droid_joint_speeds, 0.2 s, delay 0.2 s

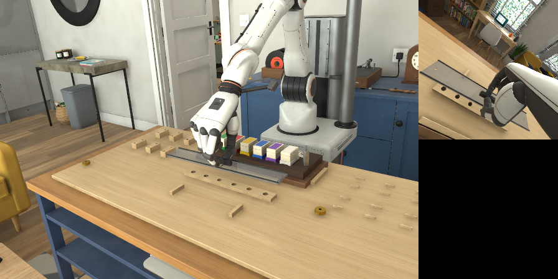R joints -6 9 109 -17 27 7, 672 67 925, 3 0 -100, 100 -1 3, 0, tips 24 50 154, 27 77 157, 9 64 89, -14 61 79, -31 59 72. Torso joints 407. Base. Camera 1372 619 1358, -71 -60 -37, -62 78 -7

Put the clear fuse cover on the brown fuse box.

[-0.05, -0.70, 0.46, -0.06, 0.22, -0.04, 1.00, 0.000, 0.000, 0.000, 0.000, 0.000, 0.000, 0.000, 0.000, 0.000, 0.000, 0.000, 0.000, 0.000, 0.000, 0.000, 0.000, 0.000, 0.000, 0.00]
